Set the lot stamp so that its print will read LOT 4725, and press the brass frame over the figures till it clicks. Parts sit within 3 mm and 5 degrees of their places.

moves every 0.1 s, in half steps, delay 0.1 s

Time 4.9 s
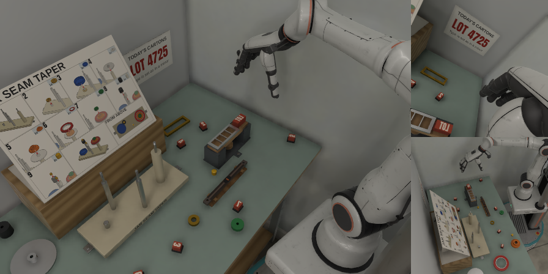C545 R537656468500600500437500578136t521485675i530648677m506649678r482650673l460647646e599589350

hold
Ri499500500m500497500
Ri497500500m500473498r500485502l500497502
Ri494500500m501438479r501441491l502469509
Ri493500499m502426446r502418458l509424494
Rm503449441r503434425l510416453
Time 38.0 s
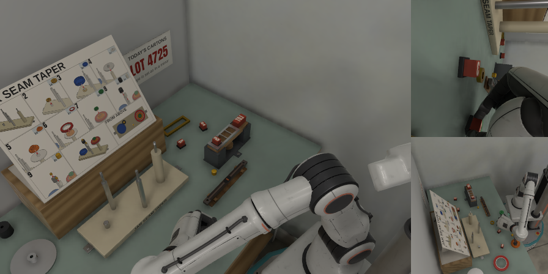C545 R504720364576561523471500596007t521547676i522588677m509564589r485561579l469560572e556633349

Rt501506498i501495499
Rt501505499
Rt501504499
Rt500503499i500496499
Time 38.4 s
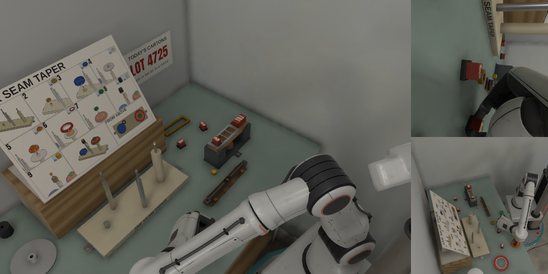C545 R504721364576561523471500596008t521547676i522588677m509564589r485561579l469560572e556633349

Rt500501500i500499500
R502498499t500500499i500501500
Rt500499500i500501500
Rt500498500i500502500
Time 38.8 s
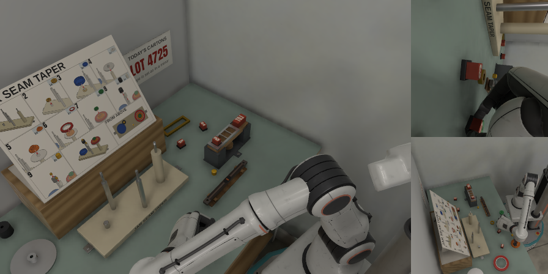C545 R504721364576561523471500596010t521546676i522590678m509564589r485561579l469560572e556633349

Rt500498500i500502500
R501498502t500493500i500506500m500499502r500499502l500499502
R501494502t501490500i500508500m500500503l500500504
R503486501t500491501m500497511r500497508l500499505
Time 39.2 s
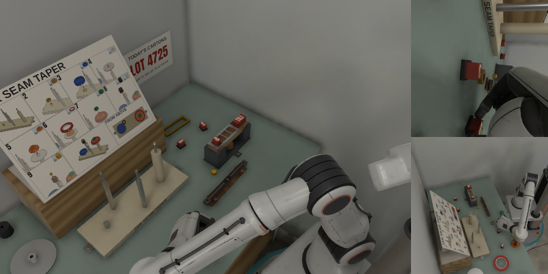C545 R504720364576561523471500596020t521539676i522596678m509564591r486560581l468559574e556633349

R503468501m500497511r500498506l501497508
R501450502499502503500i500502500m499499510
R504436505497516512500t500499500m499500503r500500503l501498504
R510434508496532524500m500501503r500500503l501500502
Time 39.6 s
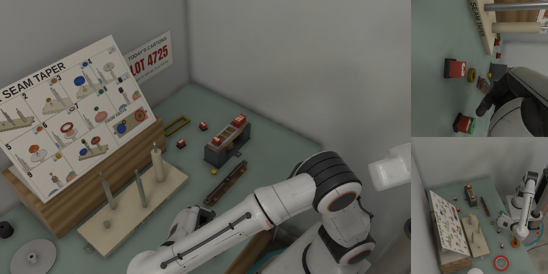C545 R504711364574565519475500597026t521534677i522600678m509561603r486558588l469556582e560631351

R511450510495544533500m500501503r500500503l501500502
R512470508496550535500r500500503
R512480508502554534500r500500503
R511482506506558532500
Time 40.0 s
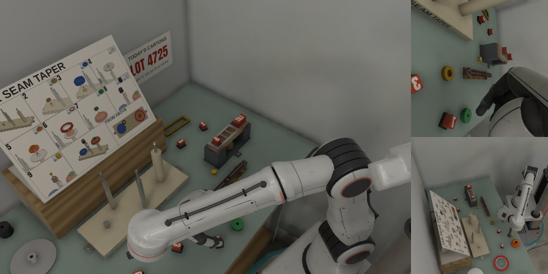C545 R505704364556583494511500599026t521533677i522601678m509562605r486558592l470556584e568627357

R511484504508558532500
R512484503511558528500
R513484500513556525500
R511486499515558524500
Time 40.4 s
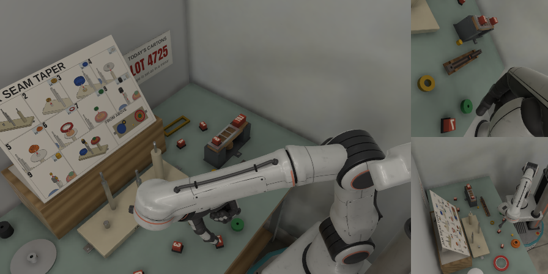C545 R506701364529594481553500585026t521533677i522601678m509562605r486558593l470556584e575625360

R510486498519558522500
R510488498522558519500
R510490498523558516500
R509498496521554512500
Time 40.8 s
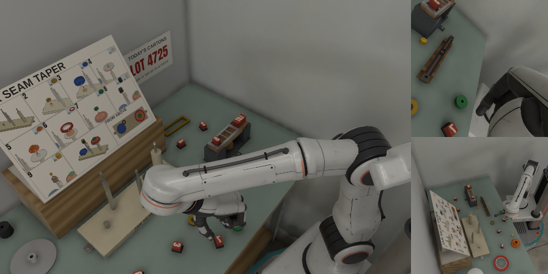C545 R507699363507599489584500554026t521533677i522601678m509562605r486558593l470556584e579625360

R507512497519546509500
R505524498516536506500
R504536498508522503500
R502538499503508501500
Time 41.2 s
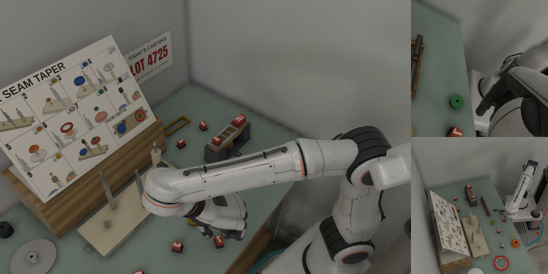C545 R507704363500600500596500529026t521533677i522601678m509562605r486558593l470556584e578625360

R501524502
hold
hold
hold
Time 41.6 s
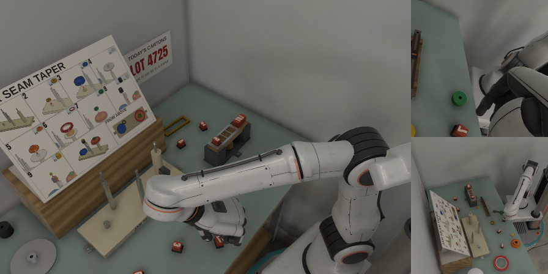C545 R507707363500600500596500528026t521533677i522601678m509562605r486558593l470556584e577625360

hold
R500512504500502500500t500503500i499499500
R500526509500504500500t500505500i499493500
R502540508i499491500
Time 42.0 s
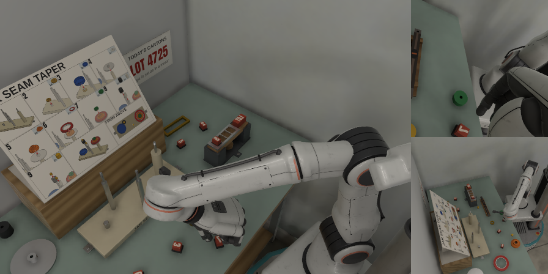C545 R507710364500600500596500527023t521536677i521599678m509562605r486558593l470556584e576625360

R502546505499502503500t500504500i500496500
R501538502t500504500i500496500
R501526502t500502499m500500499
Rt500501500i500498500m500500501
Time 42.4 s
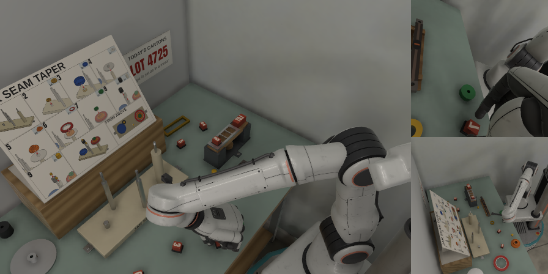C545 R507718364500600500596500526016t521540676i521593678m509562605r486558593l470556584e575625360

R503502501t500501500i500498500m499500500
Rt501505499i501495498m500500497r500500497l501500497
Rt500499500i501499500m499500500r500499501l501500500
Rt499500501i500499501
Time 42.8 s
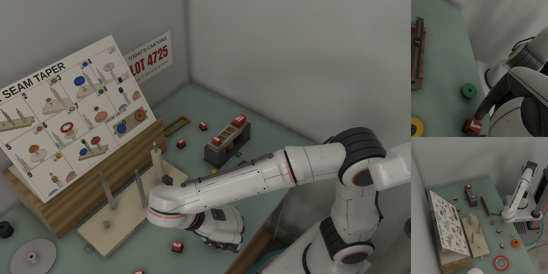C545 R507719364499600500596501526011t522543676i523589677m509562604r486557592l470556583e575625360

Rt499502501i500499501r500500502l500500502
Ri501495500
Rt500506500i501494500
Rt500501500i500499500
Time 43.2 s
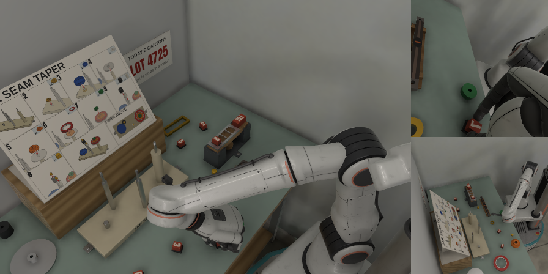C545 R507719364499600500596501526008t521545677i523587678m508561605r486557594l470556585e575625360

Rt500505499i500495499m500500499r500500499l501500499
Rt501511497i501490497m500500496r500500496l501500496
Rt502516495i502485495m500500495
Rm500500495r500500496l501500496
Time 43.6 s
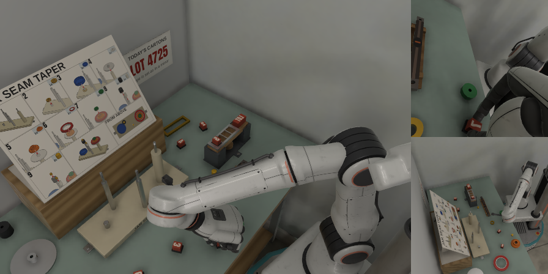C545 R507719364499600500596501526003t521549676i524584678m508562602r486557590l470556581e575625360

R501488502i501486495m501500496r500500496l501501496
R501476502m501500496r500500496
R503454507500498500500m501500496r500501496l500501497
R505436520500496500500m500500496r500501496l500501497
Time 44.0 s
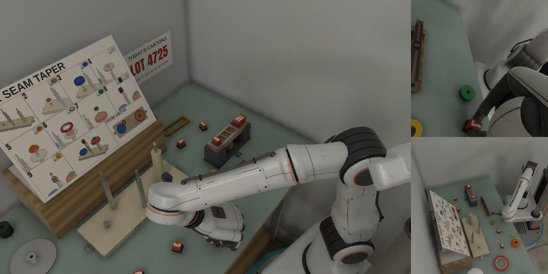C545 R507713365499600500596501527003t521549676i523583678m509562596r486557586l470557577e577625361

R507436554500490500500m500500496r500501496l500501497
R509448588501482497500m500500496r499501497l500501497
R513456611502478499500m500501496r499501497
R514462617502476499500m500501497r499502498l500501498
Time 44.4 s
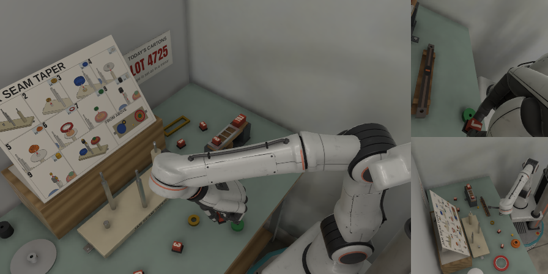C545 R508701381499600499593501538003t521549676i523583678m509563591r486558581l469558573e583624363

R515462623502476499500
R515464623504476498500
R515462623504476500500t501514496m500501499r500502499
R513458619504476500500
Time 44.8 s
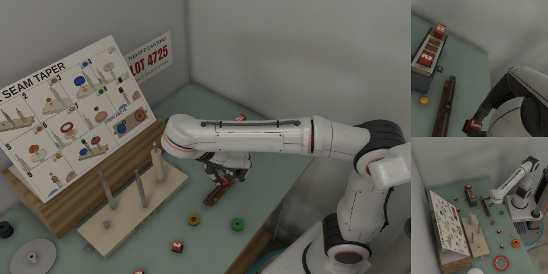C545 R511694404500600498585501552003t521549676i523583678m509563590r486559580l469559572e586624364

R514458621504476500500
R516460620504476500500
R515462625504476500500
R511470620505478502500
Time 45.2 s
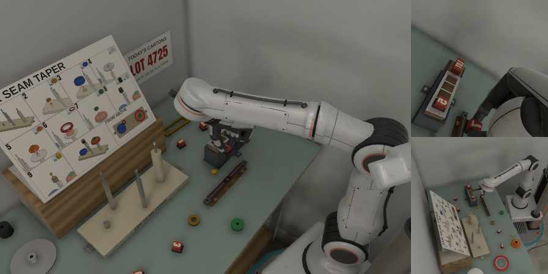C545 R514685430500600498575502566004t520549676i523583678m509564589r486561579l469559572e587623365

R508486618505478502500
R507502607505480502500
R504526571504486500500
R502542539
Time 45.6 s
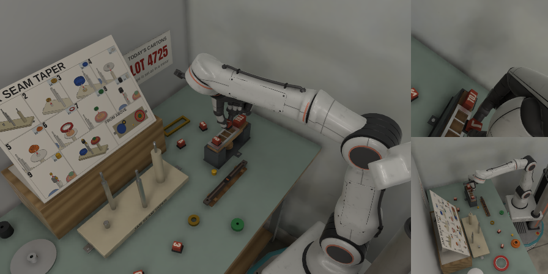C545 R515685455500600498563501577004t520549676i523583678m509564589r486561579l469559572e583624370

R500538513505498502500
R502524504
R502510499
hold
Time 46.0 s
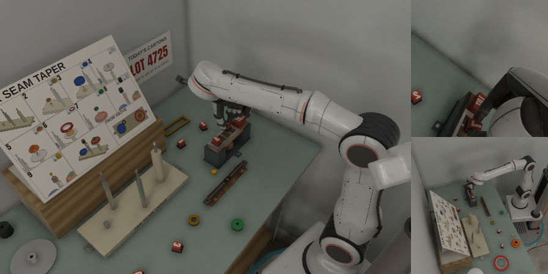C545 R515691457500600500563500578004t520549676i523583678m509564589r486561579l469559572e584624370

hold
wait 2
R501498497500502500500
R500498496502508499500
R500502496502510499500
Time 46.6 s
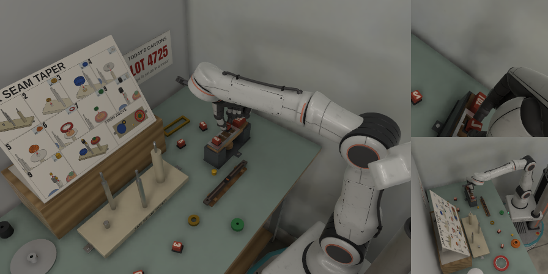C545 R515691457500600500564500577004t520549676i523583678m509564589r486561579l469559572e583624370

R501508497
R502510499
R502510499
R502510499
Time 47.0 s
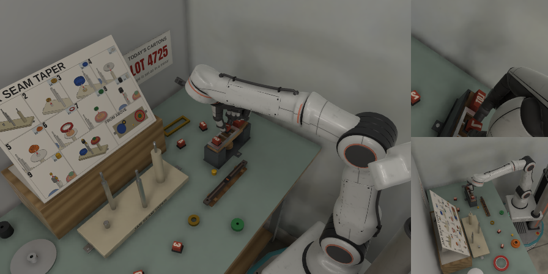C545 R515693456500600501566499575004t520549676i523583678m509564589r486561579l469559572e582624370

R502510499
R502510499
R502510499
R502510499
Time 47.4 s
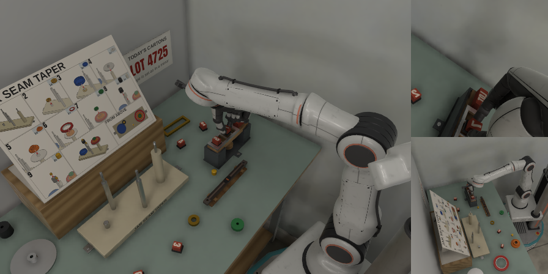C545 R515695456500600501566499575004t520549676i523583678m509564589r486561579l469559572e582624371

R502510499
R502510499
R503508501
R503506501
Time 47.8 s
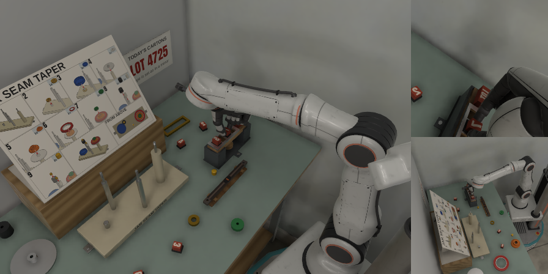C545 R515698456500600501566499575004t520549676i523583678m509564589r486561579l469559572e582624371

hold
R502502499
hold
R502498499
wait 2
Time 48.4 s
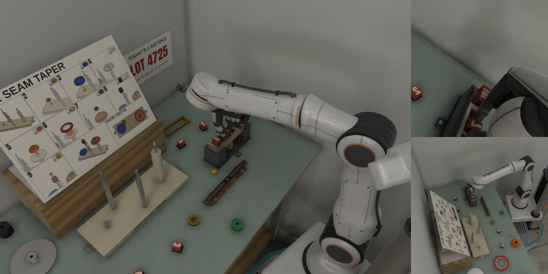C545 R515698456500600501566499575004t520549676i523583678m509564589r486561579l469559572e582624371

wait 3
Rt502512497i502488496
R502498499t501505499i501495499
Rt500499500i500501500
hold
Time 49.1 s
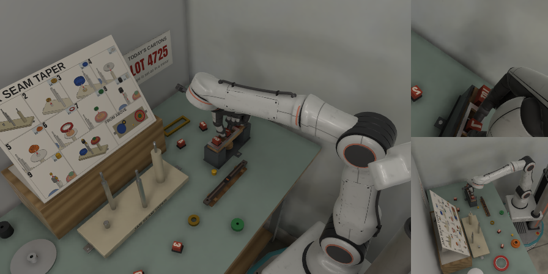C545 R515698456500600501566499575005t520547676i523584678m509564589r486561579l469559572e582624371

Rt500499500i499501500
R503498501t500498500i499502500
R503494501t500496500i499505500m500500501r500500501l500500501
R502486499t501490500i500511500m500500503r500499502l500499502
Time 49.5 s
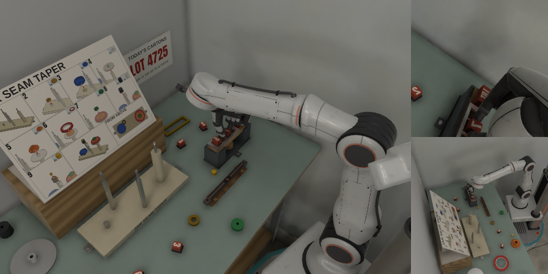C545 R515698456500600501566499575010t520545676i522587678m509564589r486561580l469559572e582624371

R502470499m500498510r500497509l501497508
R497456499501500502500i500506500m499498512r500498506l501498505
R478456501504500505500i499502500m499500506l502497505
R454468501509502509500m500500503r500498505l501498504
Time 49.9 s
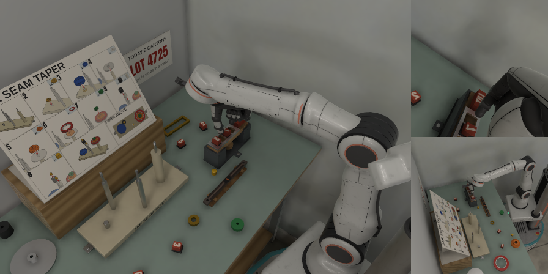C545 R513690456498600503566499575022t521536676i522597678m509562600r486558587l470556579e582624370

R420492504513506514500m500500503
R393514507515508518500m500500503r500499504l500500502
R380532507515508519500m500500503r500500502l500501502
R386542506517506518500m500500503r500501502
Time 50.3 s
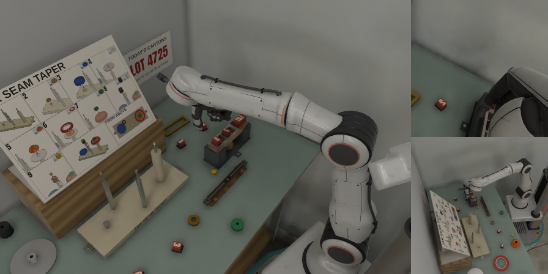C545 R491691458488598513570499571022t521536676i521598678m509562603r486556592l470555583e571627375

R403552505514506516500l500501502
R425560504510506513500
R460554503506502508500
R485542500
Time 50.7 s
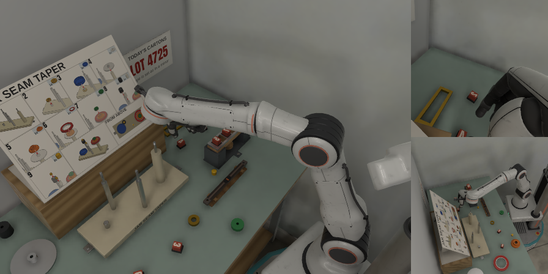C545 R474703459481596522573499568022t521536676i521598678m509562605r486557594l469556585e559632378

R500522500
hold
R503498501501500502500
hold
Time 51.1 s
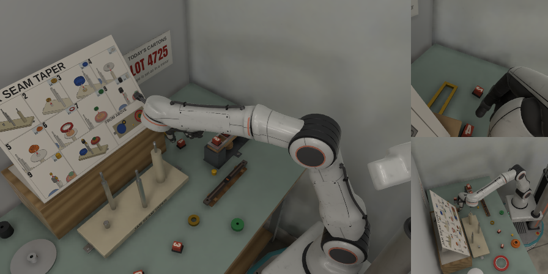C545 R473706460480595522573499568022t521536676i521598678m509562605r486557594l469556585e559632378

hold
R504498498
hold
R503504503i500499500
R506518513498502501500t501505499i501495499m500500499r500500499l501500499
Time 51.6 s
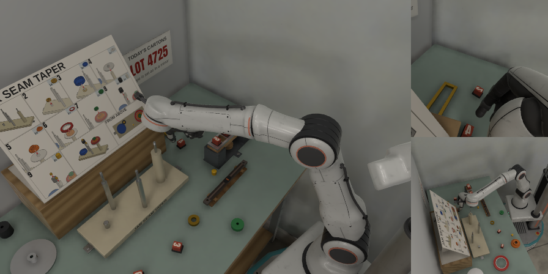C545 R473706459480595522573499568022t521536676i521598678m509562605r486557594l469556585e559632378

R507534515t500502500i500498500m499500500r499500500l501500500
R505546511t500502500i500497500
R504546505t501506499i501493499m500500497r500501497l500500497
R505534502t500499500i499499500m500500501r501500500l500499500
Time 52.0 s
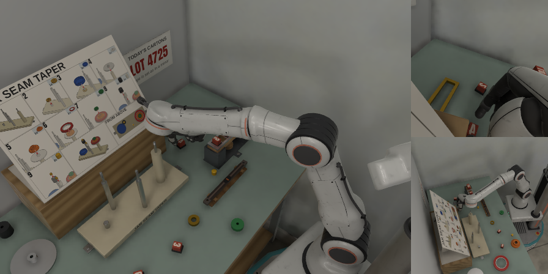C545 R474716462480596521573500568016t522540676i522593678m509562604r486557593l470556584e557633380

R504518500t500505499i500495499m500500499r500500499l500500499
Rt500497501i499503501m500500502r500500502l500500502
Rt500498501
hold
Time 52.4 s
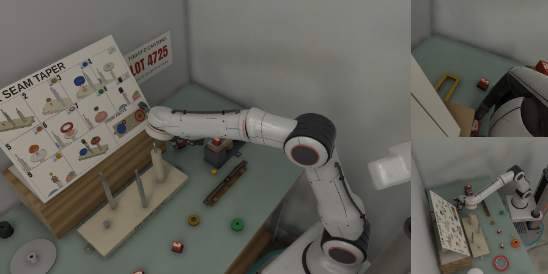C545 R474718462480596522573500568015t522541676i522593678m509561604r486557593l469555584e557634380

hold
hold
hold
R504496498
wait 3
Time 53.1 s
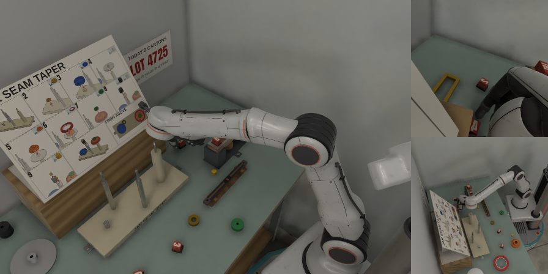C545 R474718462480596522573500568017t521539677i522594678m509561605r486557594l469555585e557633380

R502480499t500495500i500504500l501500500
R502458499t500494500i500506500
R504442494
R505444491
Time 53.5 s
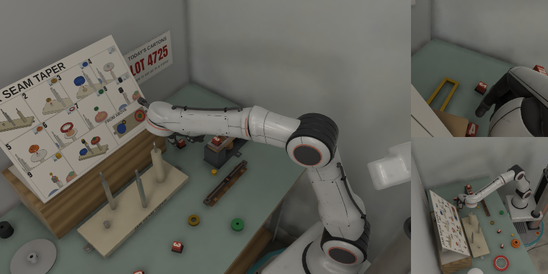C545 R474712462480596522574500568025t521534677i522599678m509562605r486557594l470555585e558633380

R504466494
R503486497
hold
hold
hold
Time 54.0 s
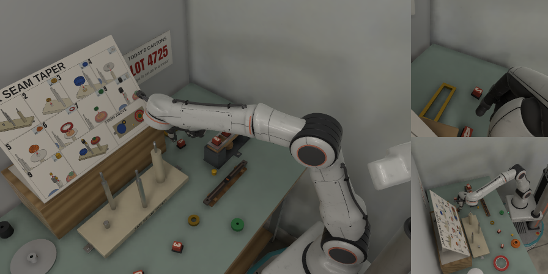C545 R475706461480596522574500568026t521533677i522600678m509562605r486557594l470555585e560632378

R501512506t500506500i499494500
R500528509t500506499i500495499m500500499r500500499l500500499
R500542509t500503500i500497499m500501500r500499500l500500499
R502546504t500502500i500496499
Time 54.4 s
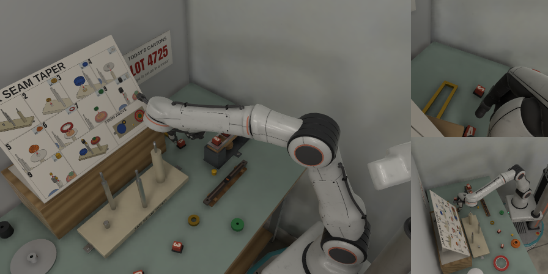C545 R474712462480596521573500568019t521538676i522596678m509562605r486557593l470555584e558633380

R503540501t501507499i501491499m500500497r500500497l500500498
R503526501t500499500i500501500m500500501r500501500l500500501
Rt500505499i500497499m500500499r500501499l501500500
R502500499t500497501i499503501m500500502r500500502l501500501
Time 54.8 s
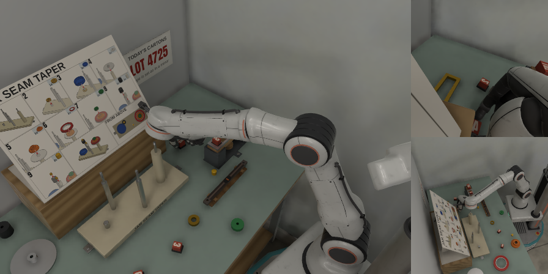C545 R474719462480596522573500568015t522541676i522592677m509562604r486557593l470555584e557634380

Rt500498501
Rl500500501
Rt500503500i500498500
Rt500506500i500495500
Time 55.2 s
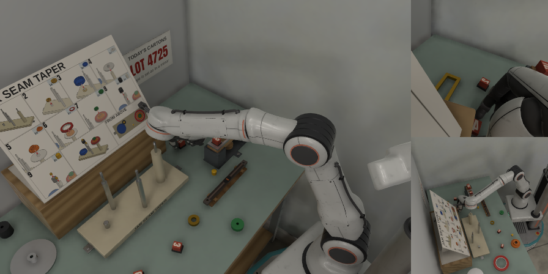C545 R474719462480596522573500568016t522540677i522593678m509562605r486557594l470555585e557634380

Ri500495500
Rt500505500i500494500
Rt500502499i500497499
Rt500507498i501492498m500500498r500500498l500500498
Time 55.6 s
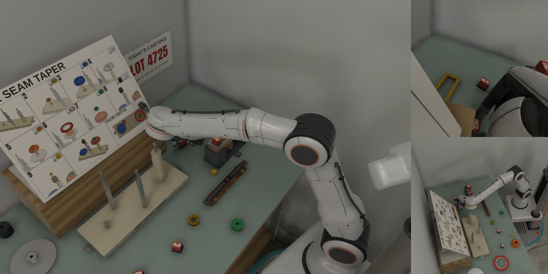C545 R474719462480596522573500568008t522545677i522588679m509562605r486557594l470555585e557634380

Rt501513496i502488496m500499495r500500496l501500496
Rt501515496i502486496r500500496
Rm500500495r500500496l501501496
R503488501m500500495r500500496l501501496
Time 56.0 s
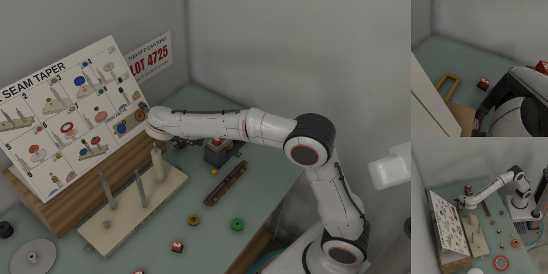C545 R474719462480596522573500568006t522547676i522587678m509561601r486557590l470556581e557634380

R504476500m500500496r499500496
R507448501500496500500m500500496r499501496l500501497
R514426502500486500500m500500496r500501496l500501497
R530416508498466501500m500500496r500501496l500501497
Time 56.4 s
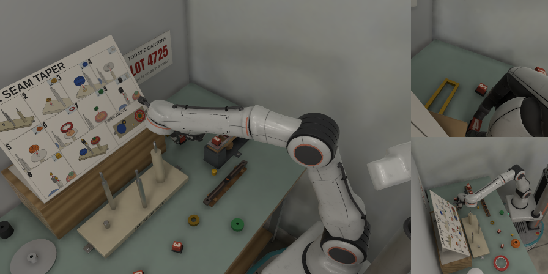C545 R475709463479596521570500571006t522547676i522587678m509562594r486557584l470558576e561631379

R545416512498446501500m500501496r500501497l500501497
R552426513500436500500
R552438513501436502500m500502498r499502498l500501498
R551450510501444502500
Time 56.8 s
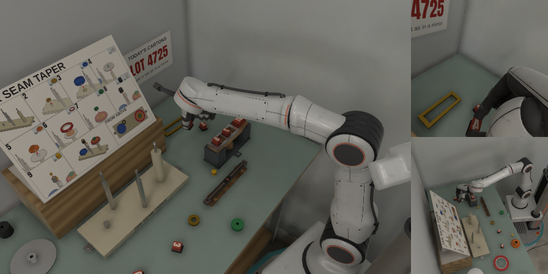C545 R484695465474596510538501592006t522547676i522587678m510563590r486558581l469559573e577625373

R546458505501450502500
R541468503503456501500r500502499
R538474502503460501500
R535478499501466502500
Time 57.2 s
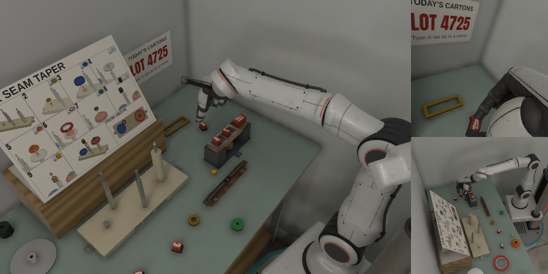C545 R494686465472596499499500600007t522547676i522587678m510564589r486561579l469559572e594623363

R533480500501468502500
R532484498500470500500
R532486498500470500500
R531488497500472500500
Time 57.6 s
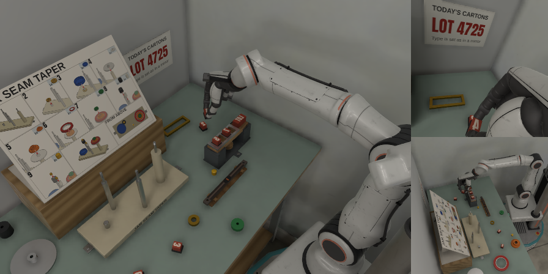C545 R500683465472596493478500598007t522547676i522587678m510564589r486561579l469559572e597623360

R531490497501472502500
R531492497500472500500
R531496497498472501500
R531498497498472501500
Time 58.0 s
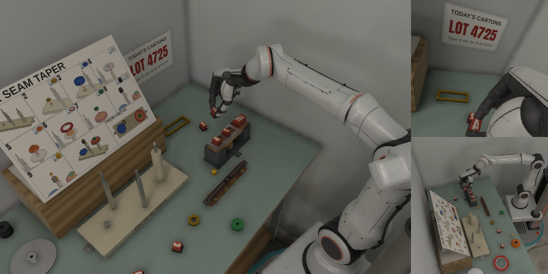C545 R507681463474596487455500589007t522547676i522587678m510564589r486561579l469559572e598623357

R532500498500470500500
R534502498500468500500
R534506498500466500500
R535516499500466500500
